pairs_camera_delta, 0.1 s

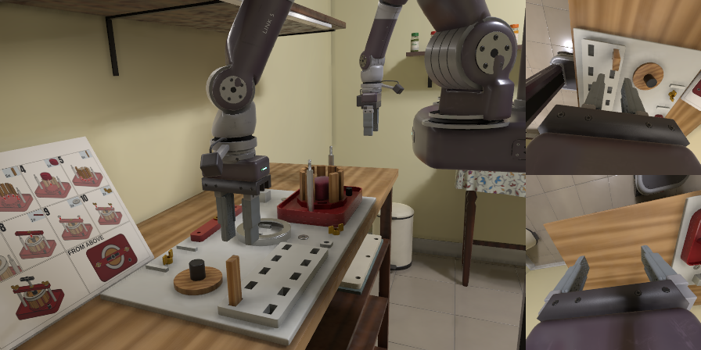R 361 -151 1347, 5 97 24, -42 24 -88, 94. L -36 92 638, 5 97 25, -89 -7 45, 32. Base. Camera 1222, -5 -97 -24

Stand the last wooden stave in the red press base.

R: position x=+0 y=+0 z=+0 rotation rx=+0.1 ry=+0.0 rz=+0.0 | L: position x=-9 y=+11 z=-18 rotation rx=-0.7 ry=-1.3 rz=+0.0 | base forward=+0 left=+0 turn_left=+0.0
